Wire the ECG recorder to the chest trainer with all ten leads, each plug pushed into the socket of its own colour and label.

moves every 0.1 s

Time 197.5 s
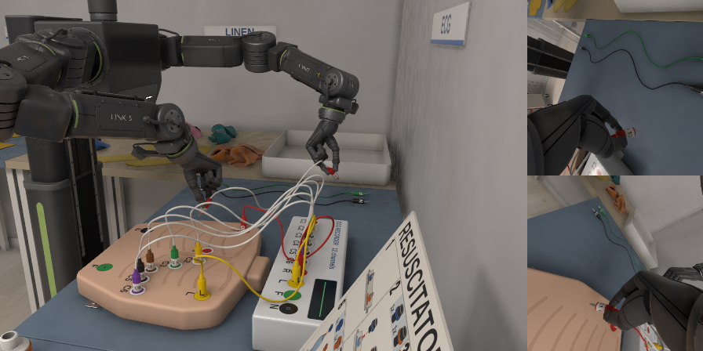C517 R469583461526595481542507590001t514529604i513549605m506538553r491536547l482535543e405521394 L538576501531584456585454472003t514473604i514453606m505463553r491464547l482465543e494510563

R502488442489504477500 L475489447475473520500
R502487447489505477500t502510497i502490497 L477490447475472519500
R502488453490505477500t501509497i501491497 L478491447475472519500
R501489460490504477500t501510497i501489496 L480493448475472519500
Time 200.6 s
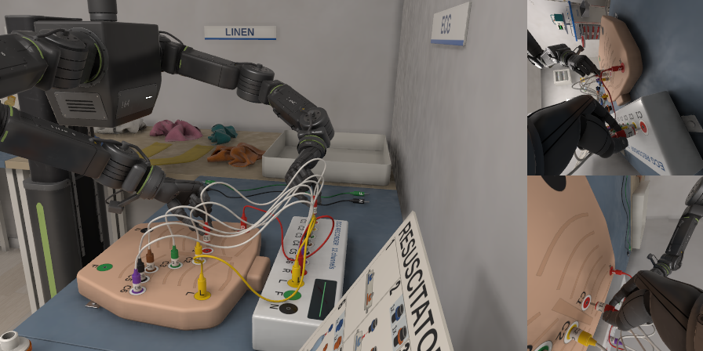C517 R472587438563566459553502585002t514528605i513549605m506537556r491535550l482534545e385516394 L524582462539564434588495547004t514474604i514453605m505463556r492465550l482466545e491531561

R499504501 L499504501
R499504501 L499504501500500499500
R499504501 L499503502
L499503502
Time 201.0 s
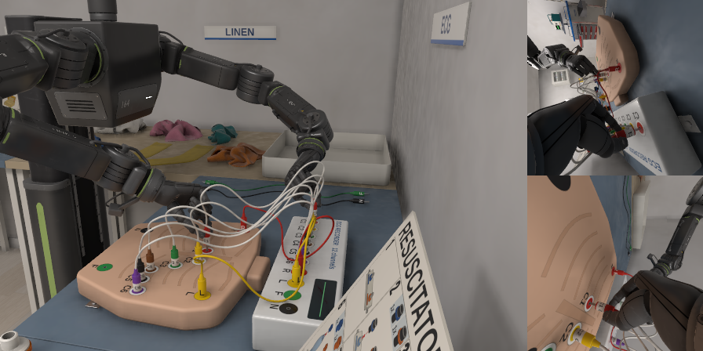C517 R472588438563566459553502585002t514528605i513549605m506537556r491535550l482534545e386516394 L524583462540564434588494547004t514474604i514453605m505463556r492465550l482466545e491532561

hold
hold
hold
R500500501
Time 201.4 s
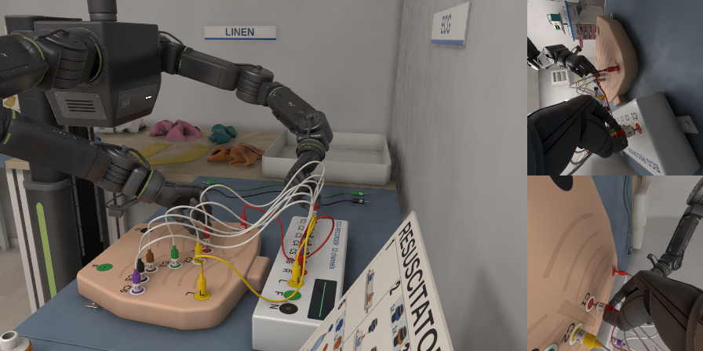C517 R472588438563566459553502585002t514528605i513549605m506537556r491535550l482534545e386517394 L524584462540564434588494547004t514474604i514453605m505463556r492465550l482466545e490532561

hold
Rt500510497i501491497 Lt500491497i501508497
R499500501t501515495i503486495m500501499r500500499 Lt501486495i502512495m500500499r500500499l500500499
R499501501t501516494i503485494l500501499 L500500501t501485495i502513495m500500498r500499498l500499498
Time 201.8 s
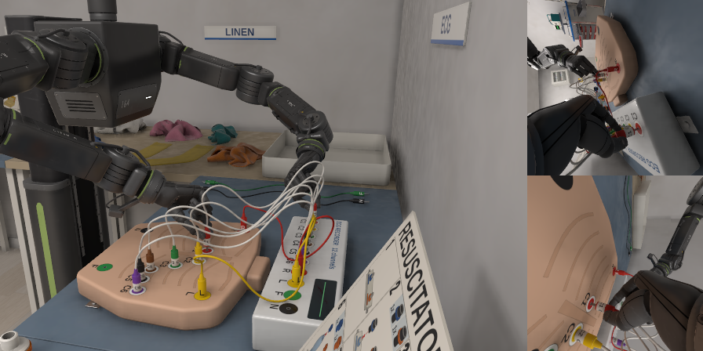C517 R472589438563566459553502585001t514529604i513549605m506537556r491535550l482534545e387517394 L524584462540564434588494547003t514473604i514453605m506463556r492465550l482466545e490532561

R499502501m500501498r500501498 L500502501
R499504500t501514495i501484494l500501498 L500504501i503514495m500500498r500499498
R499505500t502515494i502483493 L500505501l500500499
R499506499t502519493i503480492m500500499r500500499 L500506501t501485495i503516494
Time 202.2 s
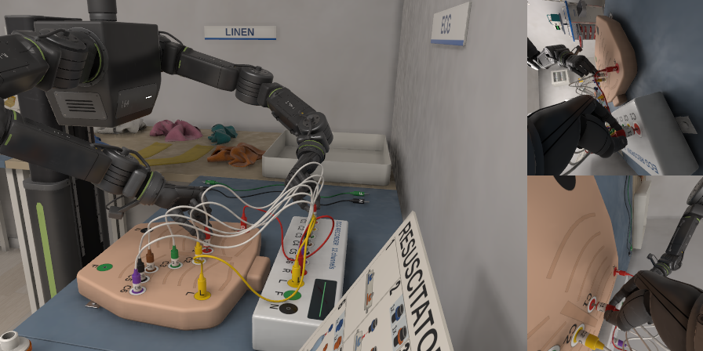C517 R472589438563566459553502585001t513530604i514549605m506538554r491536548l482535543e387517394 L524585462540563434588494547002t514473604i515453606m506463553r492464548l481465543e490533560

R500507499t503522491i504477489 L501506501t501482493i502519491
R500506499t505524489i502473486 L501505501t502485495i500517493r500500499
Rt506527487i505471484 Lt504482493i500520490
Rt507529485i506469482 L500502501t505479492i504522490
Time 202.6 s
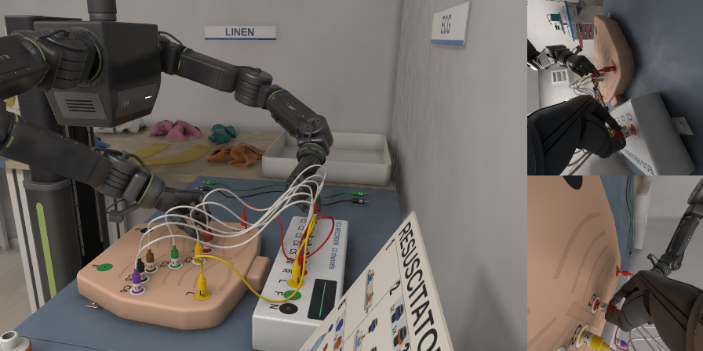C517 R472591438563566459553502585000t512530604i514549606m506538553r491536547l482535543e388517394 L525586463540563434588494547002t511473604i513453606m506463553r492464547l481465543e490534559

Lt506476489i505524487
Lt506473488i505527485
Lt507471485i506530482
hold
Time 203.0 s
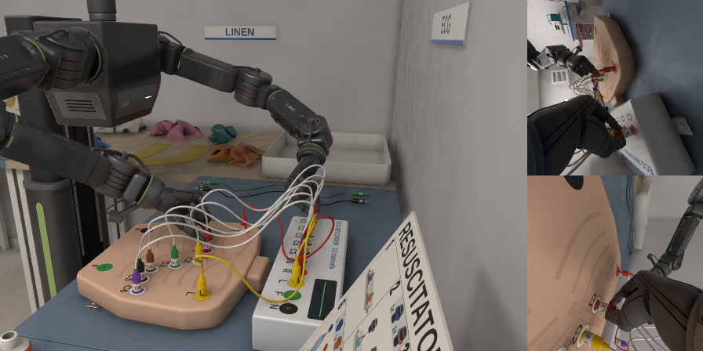C517 R472591438563566459553502585000t512531604i513549606m506538553r491536547l482535543e388518394 L525586463540563434588494547002t512472604i514453605m506463553r492464547l481465543e490534559

Lt507471486
Li506529483
hold
hold
R500500501t504517493i503482492 L500500501t504483494i503518492
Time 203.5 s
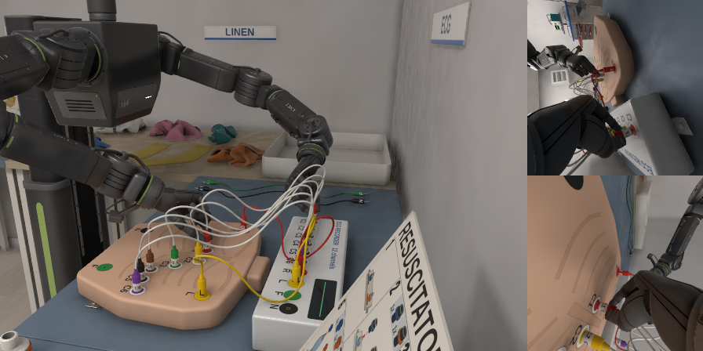C517 R472591438563566459553502585000t512531604i513549606m506538553r491536547l482535543e388518394 L525586463540563434588494547001t512472604i514453605m506463553r492464547l481465543e490534559

R500498501t500502500i500498500 L499498502t500498500i500502500
R500494502t500499500i499501500 L499497501t500501500i499499500
R501491502t500498500i498501500 L500495500t500501500i499499500
R501488502t500499499i499501499 L500492500t501502499i500499499
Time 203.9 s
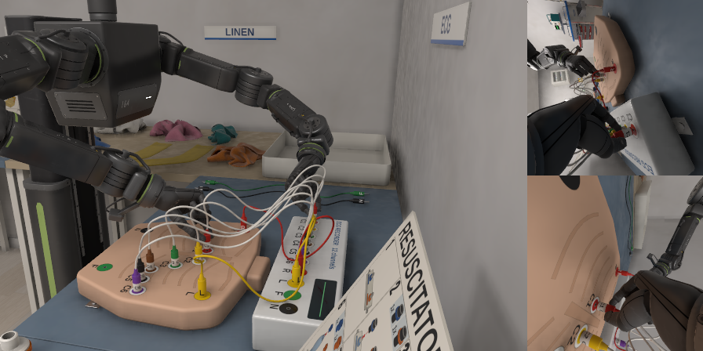C517 R472590438563566459553502585003t512528604i513551606m506538553r491536547l482535543e387517394 L525586462540564434588494547005t512474604i513451606m506463553r492464547l481465543e490534560

R500488502t500498499i500502499 L499489501t500502499i500498499
R500491502t500497499i499504499 L499489502t500504499i499496499
R500495502t500497500 L499491501t500503500
Rm500500503r500499504l500499501 L499494501t500500501i499496500m500501502r500500501l501501502
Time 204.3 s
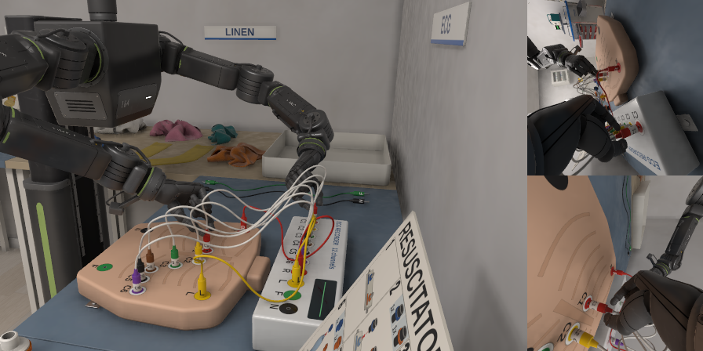C517 R472587438563566459553502585008t512525603i513554605m506538553r491536547l482535543e386516394 L525583462540564434588494547010t512477603i513447605m506463553r492464547l481465543e491532561

Rt501499501i500500501m500500504r500499503l500498504 Li500498500m500500504r500502505l501501504
Rm500498505r500499506l500499503 L499498501m500500503r500501504l500501503
Ri500499500m499499505r500499504 Lm500500506r500503504
Rm499500503r500499504l501499503 Lr500502503l500500501
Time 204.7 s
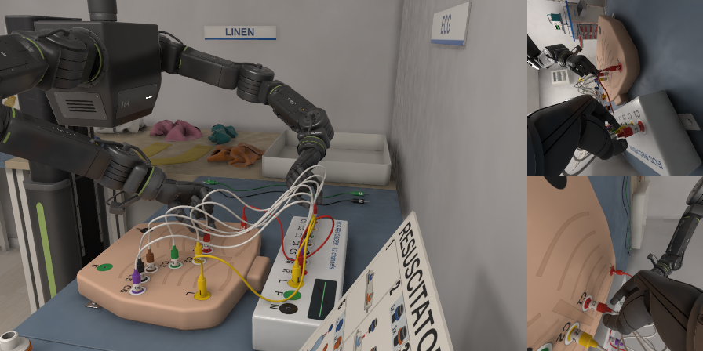C517 R472587438563566459553502585008t512524604i513555606m506536558r492534553l481534546e386516394 L525582462540564434588494547009t512476604i513445605m506463557r492466551l481467546e491531561

Rm499501503 Lm500499503
Rt500504500i500495500m500500503r500500502l501499504 Lt500496500i500504500m500500503r500499503l501501504
R499501500l500500502 L499500500
R498501500t500504500i501495500 L500500500i500504500r500499502
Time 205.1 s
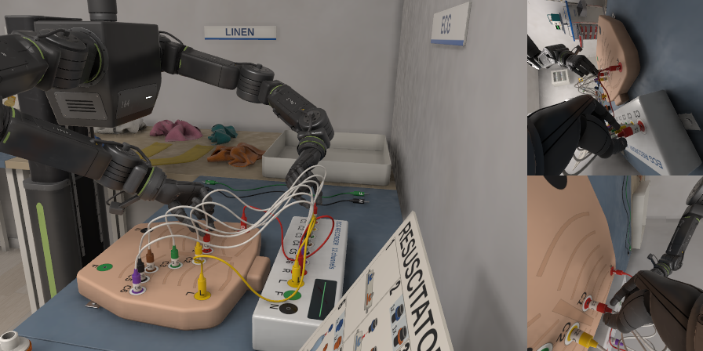C517 R472587438563566459553502585004t513527604i513551606m505536562r492534555l482532550e386516394 L525582462540564434588494547005t512473604i513448605m506463562r492466555l482467549e491531561

R498502500t500504500i501494500 L500501500t500497500i500504500
R499502500t500504500i501495500 Lt500497500i500504500
Rt500504500i500494500 L499501501t500497500i500504500
R500501500t501503499i501495498 L500501501t500496500i500505500
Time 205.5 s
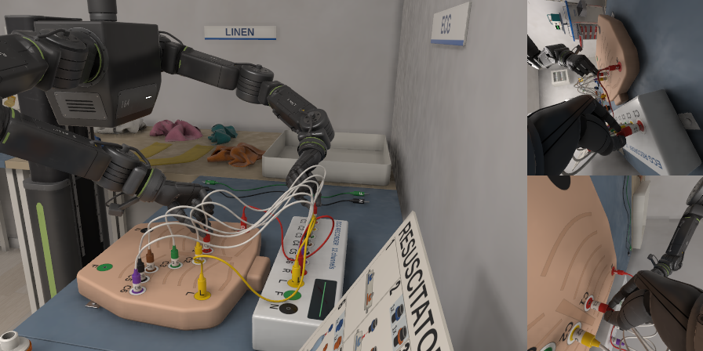C517 R472588438563566459553502585000t512529605i513548606m505536562r492534556l482532550e386516394 L525583462540564434588494547001t512471604i513451606m506464562r492466556l482468550e490532560

Rt502508497i502491496m500500498r500500498l500501499 Lt501498499i501503499
Rl501500498 Lt501493498i501508497m500500498r500500498l500499498
Rm500500497r500500497 Lt502489496i502512495m500500497l501500498
Rt501509497i501491497m500500497l501500498 Lt502488496i502513495r500500497
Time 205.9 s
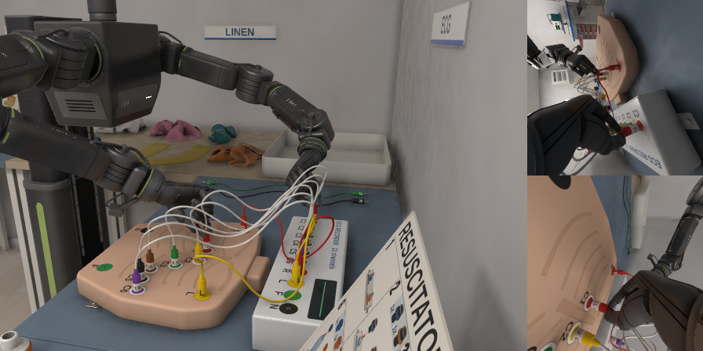C517 R472588438563566459553502585000t512530604i514547605m505536560r492534554l482533548e386516394 L525583462540563434588494547000t512470604i513453605m506463561r492466554l482467549e490532560

Rt501510497i501490496r500500498l500500498 Lt502485495i503515494m500500497l501500498
Rt502510497i502489496m500500497r500500498 Lt502485494i503516493m500500497r500500498
Lt502484494i503516493r500500498l500500498
Rt501508498i501491497r500501498l500501499 Lm500500497r500500498l500500498
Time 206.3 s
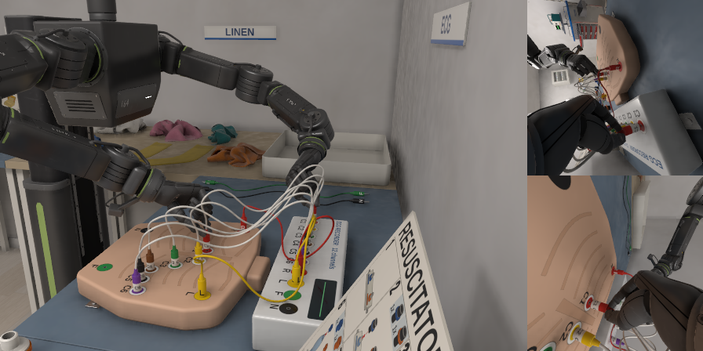C517 R472588438563566459553502585000t513531604i514546605m505537557r492534551l482533546e386516394 L525583462540563434588494547000t513468604i514454605m506463557r492466552l483467547e490532560

Rt501509497i501490496 Lr500500498
Rt501510497i502488496m500501499l500501499
R499503500t501512496i502487495r500501499l500501499 L500503501m500500498r500500498l500500498
R500505499t502513495i503486494r500501499 L501505501
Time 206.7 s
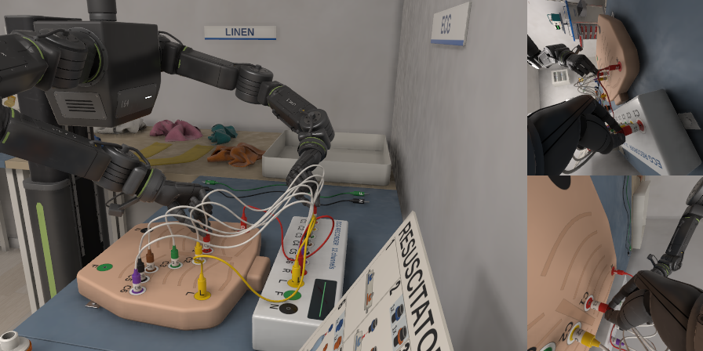C517 R472588438563566459552502585000t512531604i514546605m505537556r492535550l482534545e386516394 L525583462540563434588494547000t513468604i514454605m506463555r492466549l482467544e490532560

R500507499t502515495i503485494m500500499r500501498l500501499 L501507501
R500509498t502516494i503484493m500500498l500500499 L501509501m500499499r500499499l500499499
R501511497t501517493i500483492l500500499 L501509501
R500511497 L501509500
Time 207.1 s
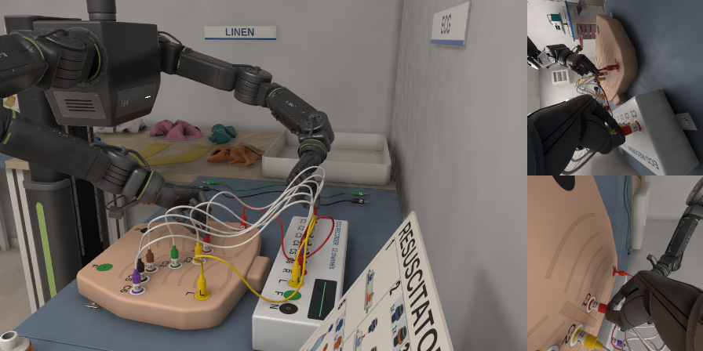C517 R472589438564566460552501585000t510531604i515544605m505537554r492536548l482535544e387517394 L525584462540563433588494547000t513468604i514454605m506462553r492466548l482466543e490533559

R501510497 L501509501
Li503517493m500500499r499499499l500499500
hold
Rm500500499r500501499l500501499
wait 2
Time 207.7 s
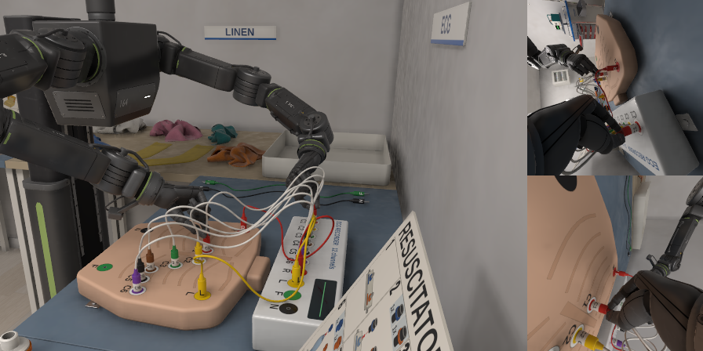C517 R472589438564565460552501585000t510531604i515544605m505537553r492536547l481535543e387517394 L525584462540563433588494547000t512468604i514454605m506462552r491465547l482465543e490533558

R500504499t504516494i502486494 L501504500i503516493r500499500
R499500501t504508497i501495497m500500502r500499502l500500501 L499500501t501493497i501507496m500501502r500500501l500500501
Rt503494500i499509500m500499503r500499503l501498504 L499499501t501507500i500493500m499501506r500501503l501501505
R499499502t502487501i498517501m500500506r500497506 L499499502t500514500i499485500m499502507r500501505l501502506
